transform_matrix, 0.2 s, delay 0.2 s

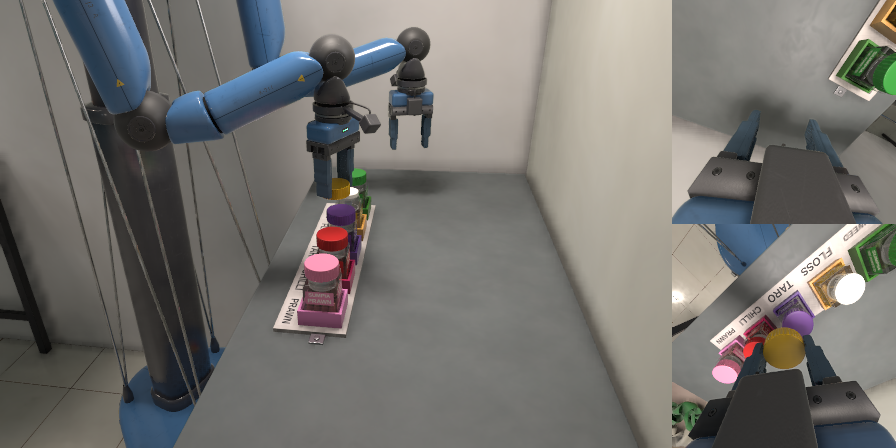R 375 27 171, 0 0 -100, 10 100 0, 54. L 366 396 142, 0 0 -100, -81 -59 0, 66. Base. Camera 830 -733 541, -46 77 -45, 86 50 -2
right matrix: -0.995 0.098 -0.003 0.375 0.098 0.995 -0.005 0.027 0.003 -0.005 -1.000 0.171; gripper: 0.054
left matrix: 0.591 -0.807 0.000 0.366 -0.807 -0.591 -0.002 0.396 0.002 0.001 -1.000 0.142; gripper: 0.066
base: 0.000 0.000 0.000

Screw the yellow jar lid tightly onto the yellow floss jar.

right matrix: -0.945 -0.327 0.001 0.345 -0.327 0.945 -0.001 0.115 -0.001 -0.001 -1.000 0.160; gripper: 0.040
left matrix: 0.591 -0.807 0.000 0.366 -0.807 -0.591 -0.003 0.396 0.002 0.001 -1.000 0.142
